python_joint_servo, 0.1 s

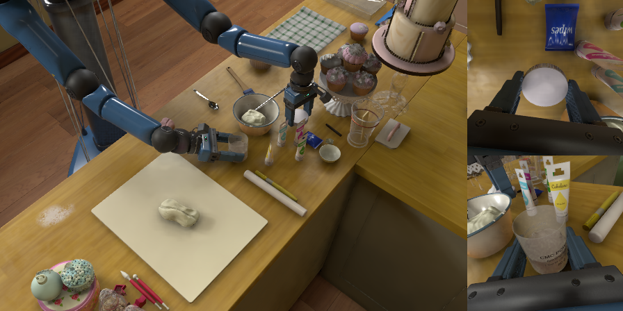R joints -26 45 44 66 -43 108, 709 240 946, 39 88 -29, 91 -41 -1, 57. L joints 22 62 42 0 -101 165, 699 466 959, 5 3 -100, 13 -99 -2, 64. Torso joints 616. Camera 1437 -197 1995, -53 31 -79, 49 87 1
right.servo_j([-0.448, 0.794, 0.764, 1.147, -0.749, 1.887])
right.gripper.move(0.057)
left.servo_j([0.383, 1.078, 0.738, -0.007, -1.758, 2.882])
left.gripper.move(0.064)
torso.move(0.616)

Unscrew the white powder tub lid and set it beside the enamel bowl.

right.servo_j([-0.448, 0.793, 0.765, 1.146, -0.750, 1.888])
right.gripper.move(0.048)
left.servo_j([0.383, 1.094, 0.628, -0.006, -1.709, 2.882])
left.gripper.move(0.054)
